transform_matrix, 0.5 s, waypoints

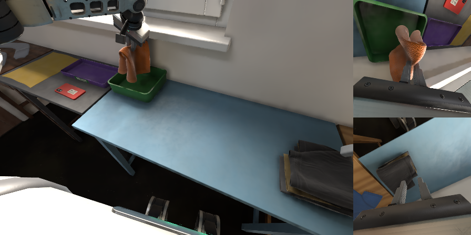R 299 -302 983, 19 9 -98, 34 93 15, 30. L 616 335 985, 36 43 -83, 13 85 50, 9. Base. Head 14 52. Camera 113 19 1233, 60 15 -78, 25 -97 0
right matrix: -0.921 0.340 0.189 0.299 0.360 0.929 0.086 -0.302 -0.147 0.147 -0.978 0.983; gripper: 0.030
left matrix: -0.922 0.133 0.363 0.616 0.293 0.854 0.430 0.335 -0.253 0.503 -0.826 0.985; gripper: 0.009
base: 0.000 0.000 0.000
head: 0.248 0.900

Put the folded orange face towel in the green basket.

right matrix: -0.922 0.340 0.186 0.299 0.360 0.929 0.084 -0.302 -0.144 0.144 -0.979 0.982
left matrix: -0.921 0.137 0.365 0.626 0.299 0.848 0.437 0.386 -0.250 0.511 -0.822 0.956; gripper: 0.005
head: 0.235 0.899
